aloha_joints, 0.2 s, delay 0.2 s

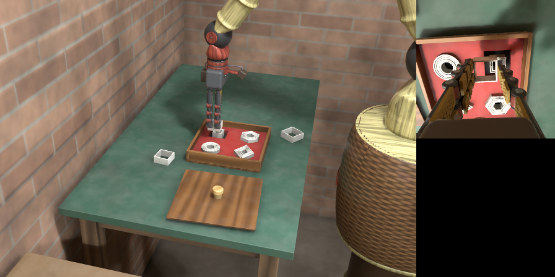R joints 10 25 37 83 0 35 -16, 611 -98 887, 0 0 -100, 10 -99 0, 39. Torso joints 281. Base. Camera 154 1202 1601, 30 -81 -50, -93 -36 2
[0.170, 0.443, 0.641, 1.445, 0.006, 0.611, -0.277, 0.30, 0.281, 0.000, 0.000, 0.000]

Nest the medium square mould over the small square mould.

[0.214, 0.456, 0.644, 1.436, -0.002, 0.599, -0.327, 0.24, 0.281, 0.000, 0.000, 0.000]
